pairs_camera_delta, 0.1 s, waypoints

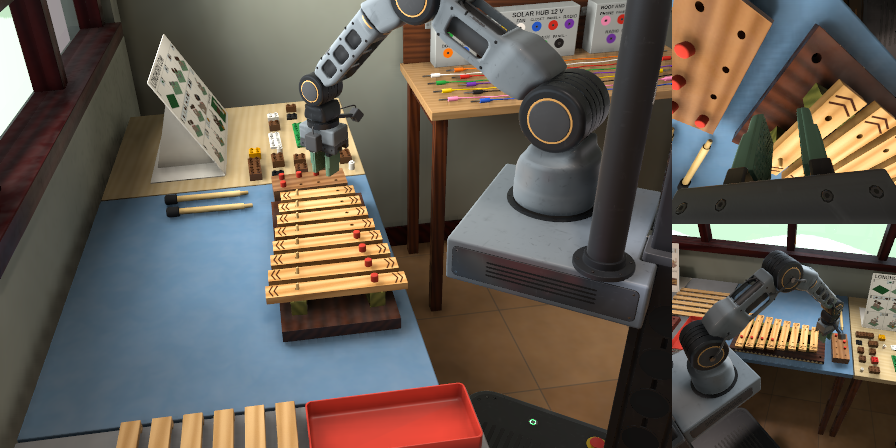R -23 -129 1563, 5 86 52, 81 27 -53, 26. Base. Camera 805, -5 -86 -52

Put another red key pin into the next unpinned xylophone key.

position x=-23 y=-30 z=+85 rotation rx=+0.3 ry=-0.1 rz=+0.1 | base forward=+1 left=+0 turn_left=+0.0
